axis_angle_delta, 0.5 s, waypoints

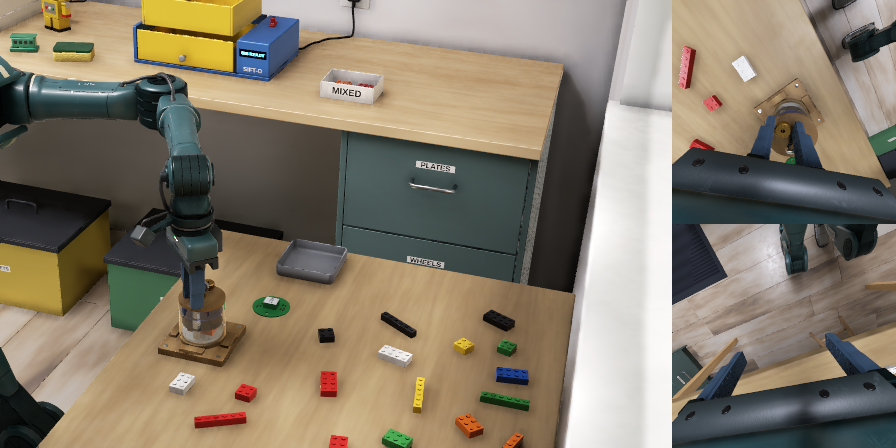R 341 -239 165, 0 0 -100, 0 100 0, 110. L 533 132 105, 1 1 -100, -78 62 0, 25. Base. Camera 1274 -1007 946, -36 81 -46, 90 43 5

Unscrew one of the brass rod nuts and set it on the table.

right position: 0.0 0.0 0.0
left position: 0.3 -0.1 0.0; rotation: 0.00 0.00 1.00 40.8; gripper: 0.0
base: 0.0 0.0 0.0
